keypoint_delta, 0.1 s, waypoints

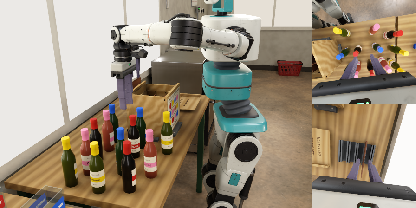R -145 438 1784, 0 100 0, -95 0 30, 31. L -123 362 1032, 0 100 1, -31 1 -95, 50. Base. Camera 614, -1 34 94, 100 3 0

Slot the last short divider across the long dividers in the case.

R500502500500500500500500500 L501500499 B500500500
